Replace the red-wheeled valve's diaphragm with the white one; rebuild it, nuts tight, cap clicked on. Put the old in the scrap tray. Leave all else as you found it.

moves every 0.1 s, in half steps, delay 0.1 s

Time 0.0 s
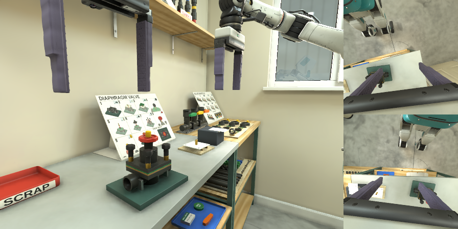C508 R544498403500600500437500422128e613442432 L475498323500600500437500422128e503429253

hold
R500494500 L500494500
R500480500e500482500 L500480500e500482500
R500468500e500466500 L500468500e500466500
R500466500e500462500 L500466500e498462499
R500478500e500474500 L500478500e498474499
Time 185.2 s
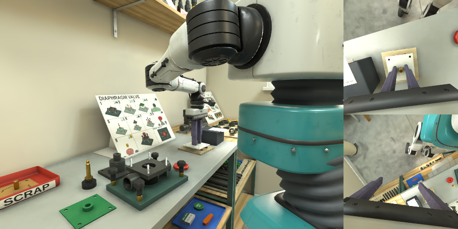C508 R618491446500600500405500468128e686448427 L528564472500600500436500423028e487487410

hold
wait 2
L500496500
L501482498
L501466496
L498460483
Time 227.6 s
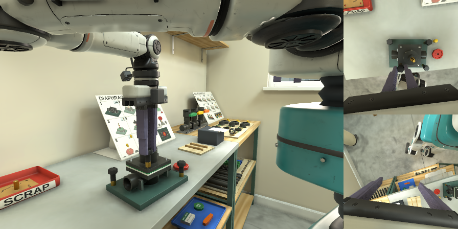C508 R607491429500600500414500449128e678448425 L482540371500600499561500579024e452475303

L498504499500622500500
L498504499500612500510
L498504499500568500508
L498504499500516500500
L500504500501454498500
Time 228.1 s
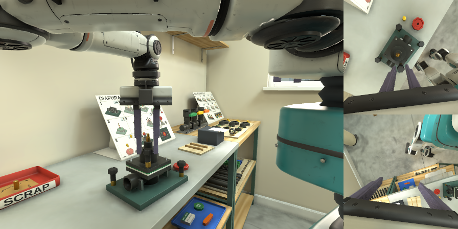C508 R607491429500600500414500449128e678448425 L482540371500600499600500506034e452475302

L500500500501406498500
L500498500500384500500e500498500
L500500500500382500500
L502500501500382500500
L500500500500380500500e500498503
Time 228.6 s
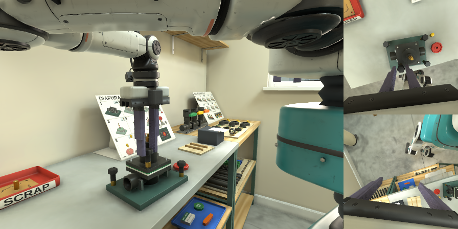C508 R607491429500600500414500449128e678447425 L482540371500600500557500582032e453475302

L500500500500380500500
L500500500500382500500
L500500500498382499500
L500500500498382499500e498496499
L500500500500380500500
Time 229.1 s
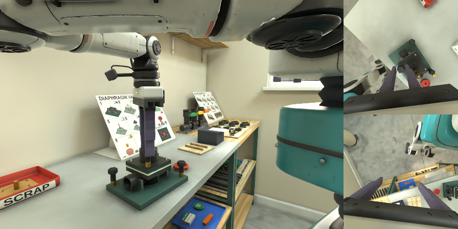C508 R607491429500600500414500449128e678448425 L482540371500600500451500587032e453475302

L500500500500380500500
L500500500500382500500
L500500500500382500500e500496503
L500500500500382500500
L500500500501380498500
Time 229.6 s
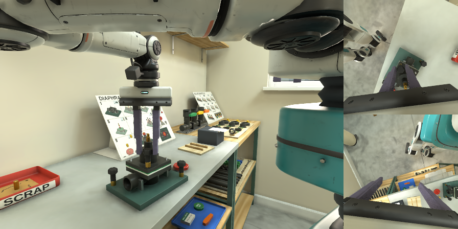C508 R607491429500600500414500449128e678448425 L482540371500600500400500495032e452475302

L500500500501380498500
L500500500498382499500
L502500501498382499500e499498502
L502500501500382500500
L500500500500382500500
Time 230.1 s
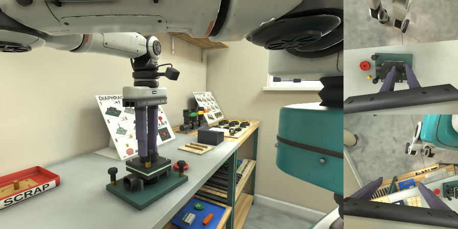C508 R607491429500600500414500449128e678448425 L482540371500600500461500408032e453475302

L501500498501380498500
L500500500500380500500e498494496
L498500499500390500484
L499500502500430500500
L500500500500472500500
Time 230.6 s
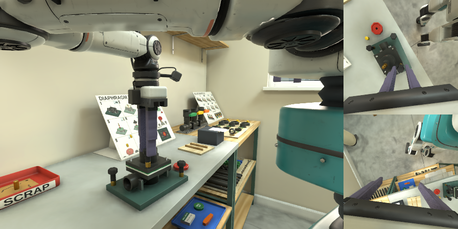C508 R607491429500600500414500449128e678448425 L482540371500600500560500420032e452475302

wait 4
L500500500500500500492
hold
hold
L500500500500550500500
L501500498500600500500
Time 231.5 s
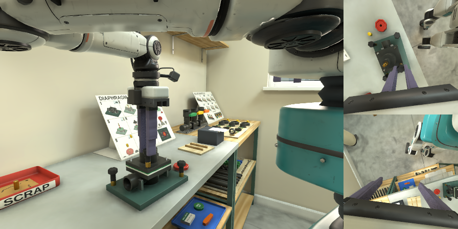C508 R607491429500600500414500449128e678448425 L482540371500600500565500424024e453475302

L501500498500618500500
L501500498500620500500
L501500498500620500500e500494500
L501500498500620500500
L501500498500620500500
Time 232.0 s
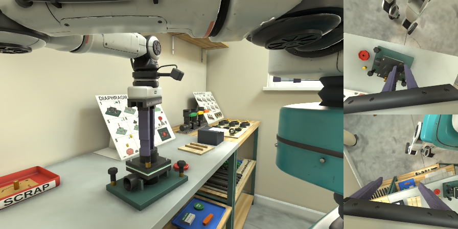C508 R607491429500600500414500449128e678448425 L482540371500600500467500405024e453475302

L501500498500618500500
L500500497500618500500
L500500497500620500500e500496497
L500500497500620500500
L500500497500620500500
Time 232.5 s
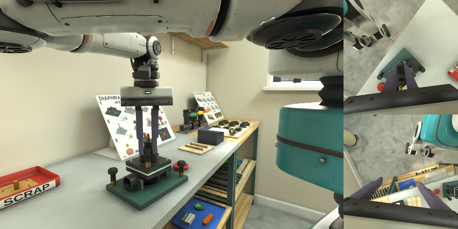C508 R607491429500600500414500449128e678447425 L482540371500600500401500488024e453475302

L500500497500620500500
L500500497500618500500e500494500
L500500497500618500500
L498500499500620500500
L498500499500620500500
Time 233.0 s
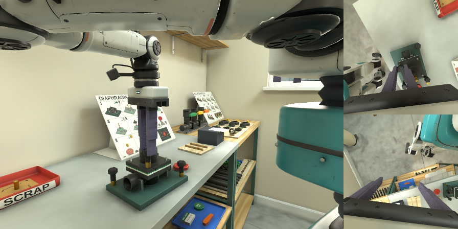C508 R607491429500600500414500449128e678447425 L482540371500600500446500584024e452475302

L498500499502620501500
L498500499502620501500e500494497
L498500499500618500500
L498500499502618501500
L498500499502620501500
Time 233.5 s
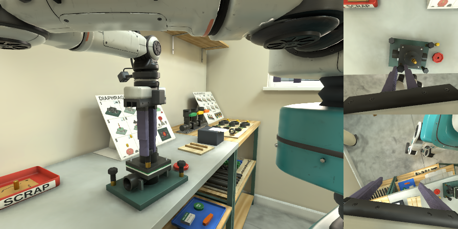C508 R607491429500600500414500449128e678448425 L482540371500600499552500585024e452474302

L498500499500620500500
L498500499500610500510e500494500
L500500500500568500508
L500500500500516500500
L500500500500454500500
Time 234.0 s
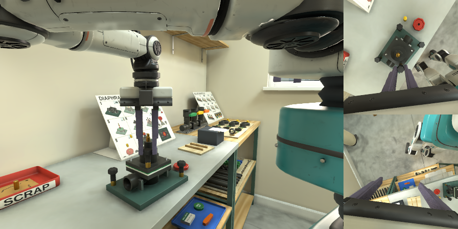C508 R607491429500600500414500449128e678448425 L482540371500600500600500506024e452474302

L500500500500406500500
L500500500500384500500
L500500500500380500500
L500500500500380500500e500496503
L500500500500382500500
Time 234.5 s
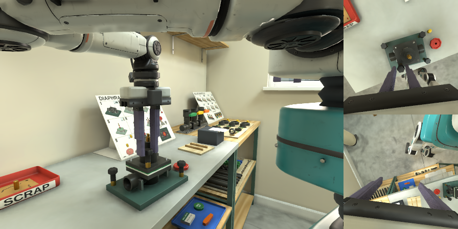C508 R607491429500600500414500449128e678448425 L482540371500600500566500575032e453475302

L500500500500382500500
L500500500500382500500
L500500500500380500500
L500500500500380500500e500498500
L500500500500382500500
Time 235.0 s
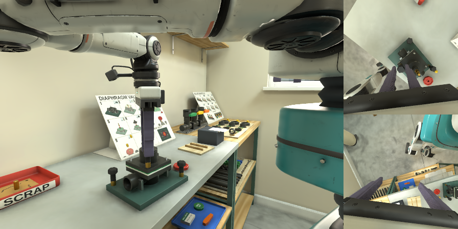C508 R607491429500600500414500449128e678448425 L482540371500600500461500592032e452475302

L500500500500382500500
L500500500500382500500e500498503
L500498500501382498500
L502500501501380498500
L500502500498380499500
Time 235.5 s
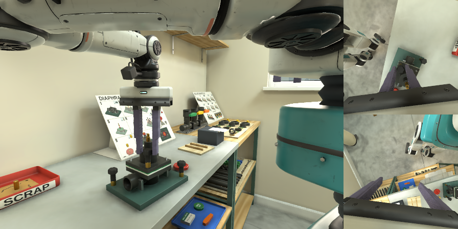C508 R607491429500600500414500449128e678447425 L482540371500600500400500506032e453475302

L500500500498382499500e501496506
L500500500500382500500
L500498500500382500500
L500500500500382500500
L500500500500380500500
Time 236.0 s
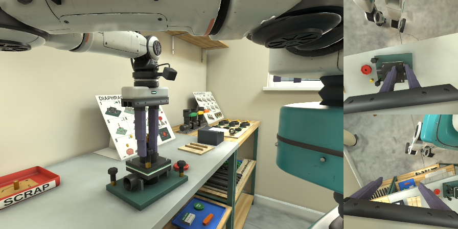C508 R607491429500600500414500449128e678447425 L482540371500600500451500413032e453475302

L500500500501380498500e499496494
L500500500501382498500
L500500500500390500483
L500500500500430500500
L500500500500472500500
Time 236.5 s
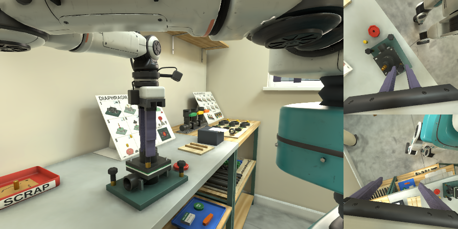C508 R607491429500600500414500449128e678447425 L482540371500600500555500416032e453475302

hold
hold
hold
hold
L500500500500550500500
L500500500500600500500
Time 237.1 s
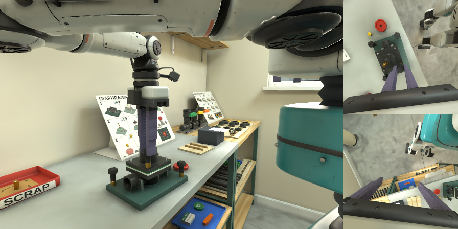C508 R607491429500600500414500449128e678447425 L482540371500600500561500421024e453475302

L500500500500618500500e500494503
L501500498500618500500
L501500498500620500500
L501500498500620500500
L501500498500620500500
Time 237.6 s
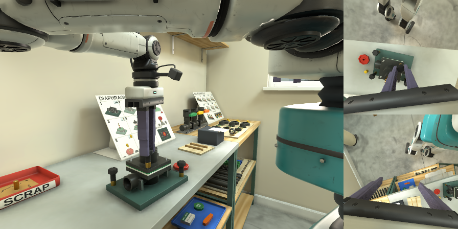C508 R607491429500600500414500449128e678448425 L482540371500600500457500410024e452475302

L501500498502620501500e500494497
L501500498502620501500
L500500497500618500500
L500500497500618500500
L500500497500620500500
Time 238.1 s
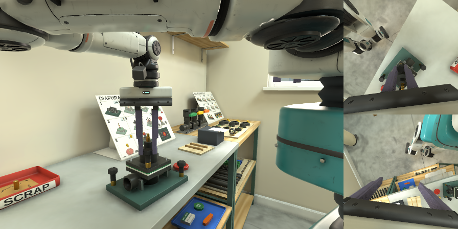C508 R607491429500600500414500449128e678448425 L482540371500600500400500499024e452475302

L500500497500620500500e500496500
L500500497502620501500
L500500497502620501500
L498500499502620501500
L498500499502618501500e500496497
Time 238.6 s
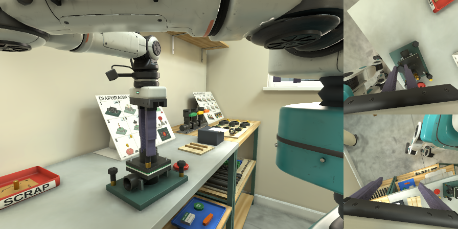C508 R607491429500600500414500449128e678448425 L482540371501600500456501590024e453475302

L498500499502618501500
L498500499502620501500
L498500499502620501500
L498500499502620501500
L498500499502620501500e500492497
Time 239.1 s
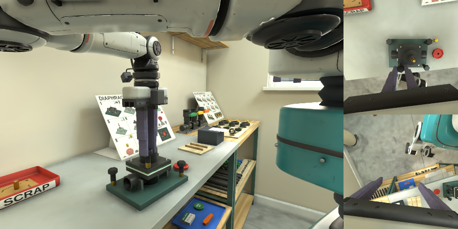C508 R607491429500600500414500449128e678448425 L482540371500600499562501579024e452475303

L498500499502618501500
L498500499503610500510
L500500500501568498508
L500500500500516500500
L500500500500454500500
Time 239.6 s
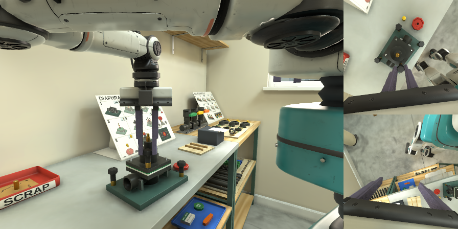C508 R607491429500600500414500449128e678448425 L482540371500600500600500505024e452474302

L500500500500406500500
L500500500500384500500
L500500500500380500500e498494496
L500500500501380498500
L500500500500382500500
